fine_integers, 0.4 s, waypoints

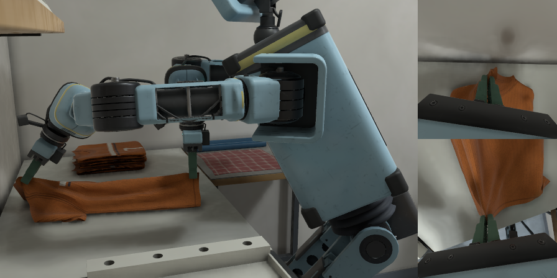R 299 110 890, -1 0 -100, 30 -95 -1, 4. L 704 237 891, 55 17 -82, 29 -96 0, 4. Base. Camera -9 1208 1251, 23 -95 -23, -97 -23 -1
29863,10964,88986,-31006,-4758,136,423,70385,23735,89127,-28819,-4331,-9132,416,0,0,0

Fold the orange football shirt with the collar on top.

30555,8045,92986,-31035,-4780,47,618,71076,20816,93127,-28775,-4441,-9115,559,-21,-31,1
